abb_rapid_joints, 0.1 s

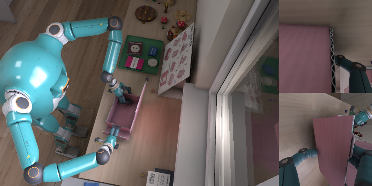R joints 67 70 -54 94 127 -54 -69, 513 -154 884, 4 79 -62, 2 62 79, 42, tips 0 -27 125, 12 32 131, -12 32 131. L joints 111 52 -109 120 41 -64 21, 521 102 833, 60 -2 -80, 3 100 -1, 4, tips 0 12 129, 12 -10 130, -12 -10 130. Torso joints 434. Base. Camera 725 -656 2234, -10 50 -86, 97 25 3
T_ROB_R: MoveAbsJ [66.7,70.5,-53.5,93.9,127.4,-54.3,-69.2], vmax, fine, tool0;
T_ROB_R: g_MoveTo 41.9;
T_ROB_R: Set_thumb [0.0,-27.2,125.0];
T_ROB_R: Set_index [11.5,31.8,130.6];
T_ROB_R: Set_middle [-11.5,31.9,130.8];
T_ROB_L: MoveAbsJ [110.6,51.5,-108.7,119.7,40.7,-64.3,20.9], vmax, fine, tool0;
T_ROB_L: g_MoveTo 4.5;
T_ROB_L: Set_thumb [0.0,11.9,128.5];
T_ROB_L: Set_index [11.5,-9.6,129.6];
T_ROB_L: Set_middle [-11.5,-9.8,129.5];
Set_torso [434.3];
Set_base [0.0,0.0,0.0];

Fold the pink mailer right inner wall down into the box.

T_ROB_R: MoveAbsJ [66.7,69.3,-53.8,94.0,127.3,-53.4,-69.1], vmax, fine, tool0;
T_ROB_R: g_MoveTo 47.9;
T_ROB_R: Set_thumb [0.0,-33.2,133.0];
T_ROB_R: Set_index [11.5,31.9,130.5];
T_ROB_R: Set_middle [-11.5,32.0,130.7];
T_ROB_L: MoveAbsJ [109.1,50.7,-109.4,119.7,36.7,-65.5,23.1], vmax, fine, tool0;
T_ROB_L: g_MoveTo 0.0;
T_ROB_L: Set_thumb [0.0,4.9,124.9];
T_ROB_L: Set_index [11.5,-5.2,127.3];
T_ROB_L: Set_middle [-11.5,-5.7,127.2];
Set_torso [433.1];
Set_base [0.0,-0.1,0.0];
